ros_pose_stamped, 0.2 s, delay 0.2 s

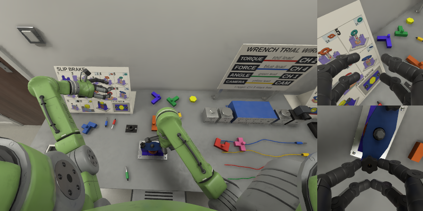R 297 -22 110, 0 0 -100, 94 35 0, 21, tips 19 -19 146, 18 18 146, -18 6 142, -18 -6 142. L 536 283 237, 54 -55 -64, -71 -71 0, 33, tips 19 24 146, 18 -24 147, -18 -24 147, -18 24 147. Base. Head 2 57. Camera 102 4 755, 55 2 -84, 4 -100 0
right_pose: {position: {x: 0.2969, y: -0.0220, z: 0.1097}, orientation: {x: -0.570, y: -0.822, z: 0.001, w: 0.000}}
right_gripper: {position: 0.0215}
right_thumb: {thumb_x: 0.0186, thumb_y: -0.0192, thumb_z: 0.1461}
right_index: {index_x: 0.0184, index_y: 0.0183, index_z: 0.1460}
right_middle: {middle_x: -0.0184, middle_y: 0.0065, middle_z: 0.1424}
right_ring: {ring_x: -0.0184, ring_y: -0.0063, ring_z: 0.1422}
left_pose: {position: {x: 0.5355, y: 0.2834, z: 0.2374}, orientation: {x: 0.836, y: -0.345, z: 0.393, w: 0.164}}
left_gripper: {position: 0.0326}
left_thumb: {thumb_x: 0.0185, thumb_y: 0.0243, thumb_z: 0.1464}
left_index: {index_x: 0.0184, index_y: -0.0243, index_z: 0.1467}
left_middle: {middle_x: -0.0184, middle_y: -0.0244, middle_z: 0.1467}
left_ring: {ring_x: -0.0184, ring_y: 0.0243, ring_z: 0.1465}
base: {forward: 0.0000, left: 0.0000, turn_left: 0.000}
head: {pan: 0.035, tilt: 0.991}

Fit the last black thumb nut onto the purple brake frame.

right_pose: {position: {x: 0.2956, y: -0.0229, z: 0.1037}, orientation: {x: -0.611, y: -0.791, z: -0.003, w: 0.000}}
right_gripper: {position: 0.0064}
right_thumb: {thumb_x: 0.0186, thumb_y: -0.0075, thumb_z: 0.1421}
right_index: {index_x: 0.0184, index_y: 0.0015, index_z: 0.1399}
right_middle: {middle_x: -0.0184, middle_y: 0.0020, middle_z: 0.1402}
right_ring: {ring_x: -0.0184, ring_y: -0.0022, ring_z: 0.1403}
left_pose: {position: {x: 0.5353, y: 0.2832, z: 0.2375}, orientation: {x: 0.836, y: -0.345, z: 0.393, w: 0.164}}
left_gripper: {position: 0.0329}
left_thumb: {thumb_x: 0.0184, thumb_y: 0.0252, thumb_z: 0.1464}
left_index: {index_x: 0.0184, index_y: -0.0242, index_z: 0.1467}
left_middle: {middle_x: -0.0184, middle_y: -0.0245, middle_z: 0.1466}
left_ring: {ring_x: -0.0184, ring_y: 0.0237, ring_z: 0.1463}
base: {forward: 0.0001, left: -0.0001, turn_left: 0.000}
